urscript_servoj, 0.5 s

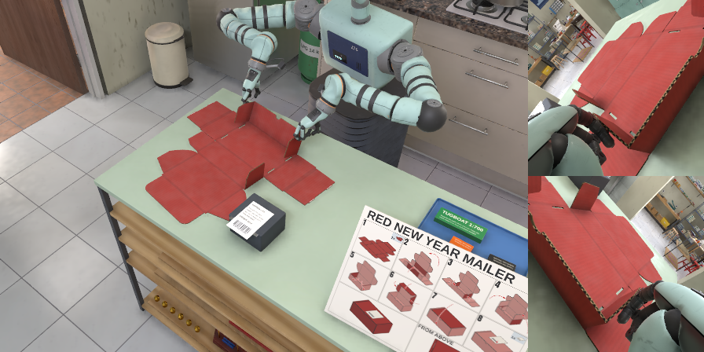R joints 79 64 -53 130 88 -103 103, 496 -128 69, -1 0 -100, 98 19 -1, 22, tips 13 15 90, 14 63 91, 5 36 61. L joints 88 72 -65 132 86 -92 102, 495 145 69, -1 0 -100, -98 17 1, 22, tips 13 -15 90, 14 -62 90, 5 -37 61. Torso joints 141. Base. Camera 1414 921 1102, -48 -51 -71, -73 68 1
servoj([1.3773, 1.1105, -0.9191, 2.2747, 1.5312, -1.8058, 1.7932]) # right
rq_move(187) # right
set_thumb([0.013, 0.015, 0.090]) # right
set_index([0.014, 0.063, 0.091]) # right
set_middle([0.005, 0.036, 0.061]) # right
servoj([1.5432, 1.2486, -1.1349, 2.2995, 1.4955, -1.6045, 1.7848]) # left
rq_move(185) # left
set_thumb([0.013, -0.015, 0.090]) # left
set_index([0.014, -0.062, 0.090]) # left
set_middle([0.005, -0.037, 0.061]) # left
set_torso([0.141])
set_base([0.000, 0.000, 0.0000])

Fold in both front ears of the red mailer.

servoj([1.3917, 0.9719, -0.9324, 2.2041, 1.4932, -1.8100, 1.7212]) # right
rq_move(242) # right
set_thumb([0.014, 0.028, 0.088]) # right
set_index([0.015, 0.052, 0.089]) # right
set_middle([0.005, 0.036, 0.056]) # right
servoj([1.5636, 1.1088, -1.1518, 2.2299, 1.4633, -1.6027, 1.7326]) # left
rq_move(249) # left
set_thumb([0.015, -0.028, 0.088]) # left
set_index([0.016, -0.049, 0.088]) # left
set_middle([0.005, -0.037, 0.055]) # left
set_torso([0.142])
set_base([0.000, 0.000, 0.0001])
